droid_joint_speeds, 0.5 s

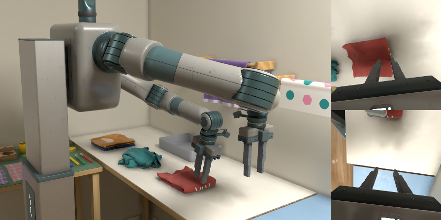R joints 65 67 -85 112 75 -78 -44, 500 -410 152, 0 0 -100, 100 0 0, 56. L joints 58 -13 -94 74 59 -97 89, 455 -166 54, 0 22 -98, 0 -98 -22, 36. Torso joints 817. Base. Camera -459 -1278 631, 54 82 -20, 83 -55 1

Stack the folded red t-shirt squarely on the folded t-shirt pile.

[0.00, 0.00, 0.00, 0.00, 0.00, 0.00, 0.00, 0.56, -0.05, -0.02, -0.03, -0.11, -0.05, 0.07, -0.05, 0.72, 0.000, 0.000, 0.000, 0.000]
